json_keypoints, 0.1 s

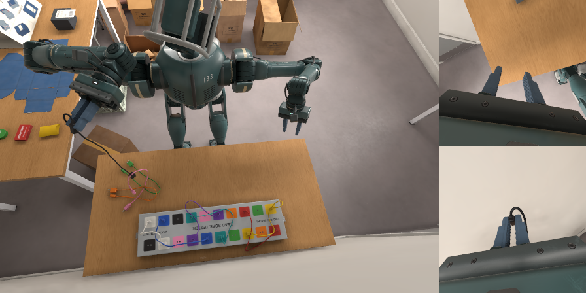R 423 -276 587, 88 -47 -10, -47 -88 -1, 11. L 315 397 256, 34 12 -93, -52 -80 -30, 42. Base. Camera 711 19 1045, -40 8 -91, 10 99 4
{"right": {"points": [317.7, -220.3, 598.8, 430.5, -262.6, 587.2, 416.0, -289.8, 586.8]}, "left": {"points": [274.0, 382.7, 368.0, 299.2, 372.8, 247.1, 331.4, 421.9, 265.5]}, "base": [0.0, 0.0, 0.000]}

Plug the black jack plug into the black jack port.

{"right": {"points": [317.4, -251.0, 603.0, 427.7, -298.0, 591.3, 418.3, -315.7, 591.1]}, "left": {"points": [274.0, 382.7, 367.8, 299.1, 372.8, 246.9, 331.4, 421.9, 265.3]}, "base": [0.0, 0.1, 0.000]}
